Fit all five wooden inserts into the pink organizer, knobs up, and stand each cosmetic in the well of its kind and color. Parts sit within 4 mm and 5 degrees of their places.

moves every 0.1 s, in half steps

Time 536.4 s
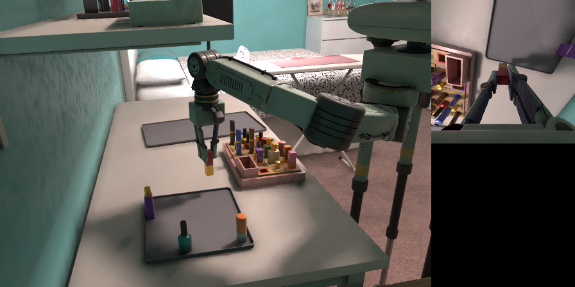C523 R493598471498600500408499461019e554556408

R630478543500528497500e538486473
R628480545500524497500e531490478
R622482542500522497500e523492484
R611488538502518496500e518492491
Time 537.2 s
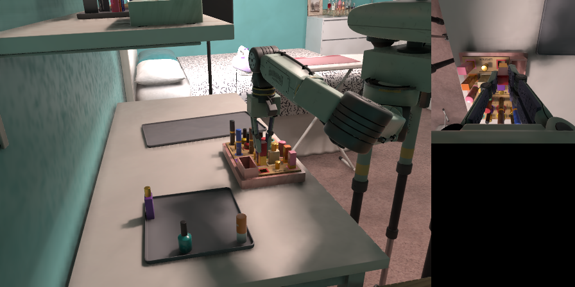C523 R530601484500600500402500482019e563555402

R508532504
hold
hold
hold
R500502500
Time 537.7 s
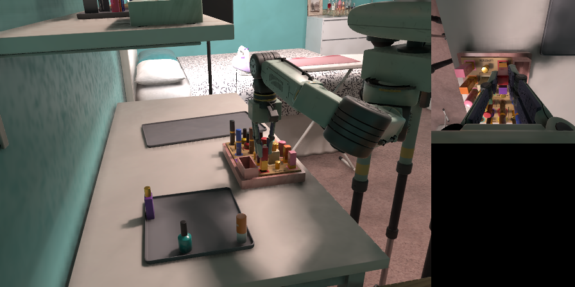C523 R530604485500600500402500482019e563557401

R500504500500498500500
R500506500
R500510500
R500512500
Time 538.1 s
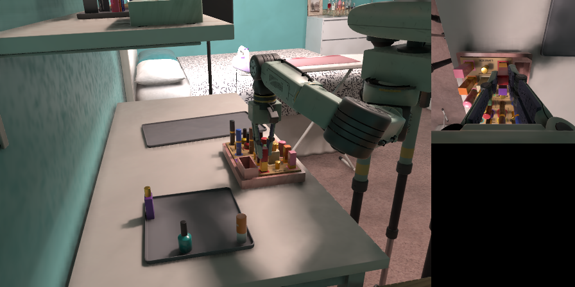C523 R530605485500600500402500481019e562557401

R500512500
R500512500
R500512500
R500512500
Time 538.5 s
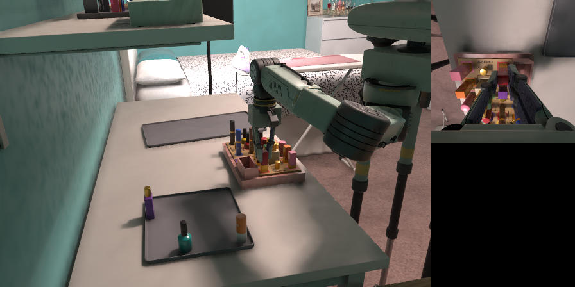C523 R530608485500600500402500481019e562559401

R500510500
R500510500
R500512500
R500510500
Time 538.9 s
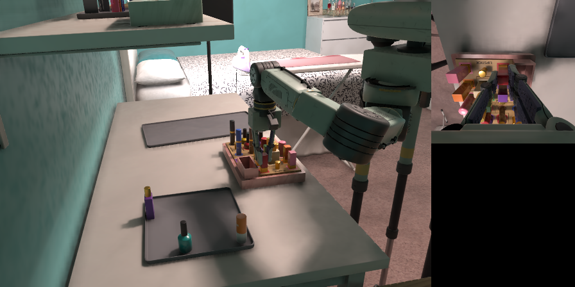C523 R530610485500600500402500481019e562560400

hold
hold
R500500500500500500514
hold
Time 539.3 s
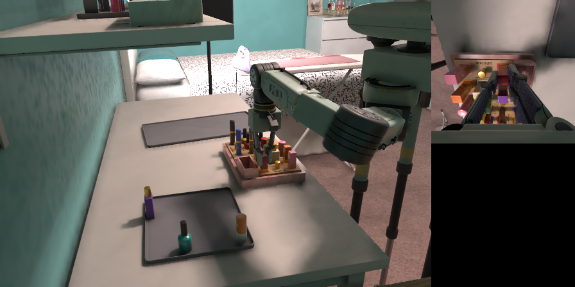C523 R530611485500600500402500481020e562560400

hold
hold
hold
hold
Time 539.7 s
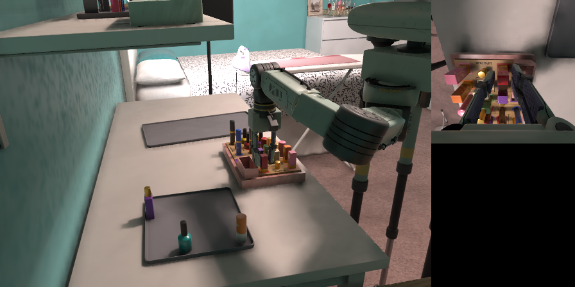C523 R530611485500600500402500481033e562560400

R499474498
R499448496e508472504
R495442484500498500500
R490456467500492500500
